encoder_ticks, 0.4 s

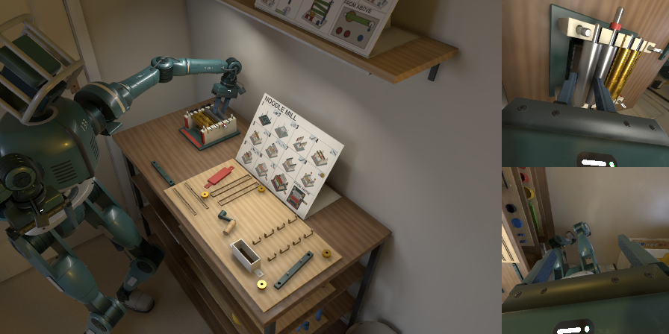R joints 129 70 -90 129 -55 109 -100, 281 -266 1114, -1 0 -100, -26 -97 0, 110. L joints 58 89 -70 47 -75 103 -73, 237 683 895, -20 -34 -92, -47 -79 39, 32. Torso joints 361. Base. Camera 961 -627 1854, -30 69 -65, 92 40 0
3512,2842,1023,3513,1420,3286,909,110,2705,3064,1257,2586,1193,3223,1220,32,361,0,0,2048

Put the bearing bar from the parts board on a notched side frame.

3512,2842,1023,3513,1420,3286,908,110,2747,3070,1300,2604,1140,3279,1235,32,361,0,0,2048
